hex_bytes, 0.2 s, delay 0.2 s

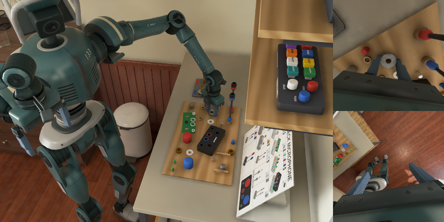R -340 619 567, 0 100 0, -60 0 -80, 110. L 158 1132 1154, 0 100 0, 58 0 -81, 41. Base. Camera 1152, -4 69 72, 100 6 0

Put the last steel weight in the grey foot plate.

8008008008008008000007FA71F6B6809801757BE4800800800
